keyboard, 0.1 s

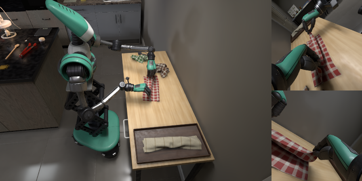R 107 922 911, 68 73 -4, 73 -68 -4, 0, tips 15 42 125, 22 50 126, 2 46 125, -13 47 122, -27 49 109. L 118 926 1133, -1 100 -1, 2 1 100, 0, tips 16 -39 124, 21 -53 126, 5 -50 127, -13 -47 122, -28 -49 109. Base. Camera 1863, 0 70 71, 100 0 0

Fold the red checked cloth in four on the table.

R> a6 f7 L> a5 f7
